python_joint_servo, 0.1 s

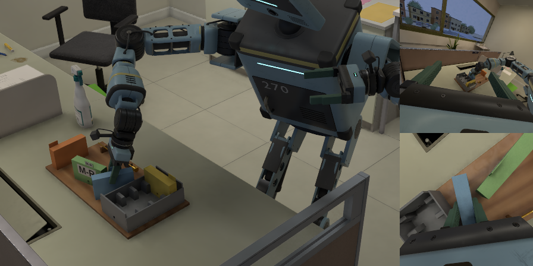R joints 128 54 -122 97 -112 62 90, 576 -390 77, 28 -22 -93, -62 -79 0, 29. L joints 61 66 6 136 -75 45 3, 427 209 484, 53 -84 -7, -84 -54 8, 110. Torso joints 353. Base. Camera 1651 731 1164, -69 -49 -52, -56 83 -4
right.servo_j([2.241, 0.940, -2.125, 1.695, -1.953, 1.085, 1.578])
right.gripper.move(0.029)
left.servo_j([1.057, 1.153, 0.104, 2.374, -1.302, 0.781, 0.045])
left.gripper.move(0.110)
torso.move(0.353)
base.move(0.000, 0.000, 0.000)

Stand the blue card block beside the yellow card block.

right.servo_j([2.303, 0.948, -2.147, 1.719, -1.922, 1.104, 1.569])
right.gripper.move(0.021)
left.servo_j([1.074, 1.159, 0.103, 2.371, -1.296, 0.783, 0.051])
torso.move(0.349)
